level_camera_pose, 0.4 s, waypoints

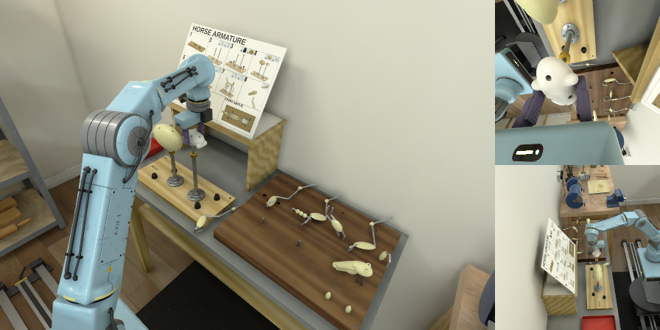R -122 476 760, 0 100 0, 62 0 79, 49. Base. Camera 714, 3 61 79, 100 -6 0
R469619440500600500562500579049 B500500500

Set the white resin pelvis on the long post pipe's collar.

R470622440501600500561499579039
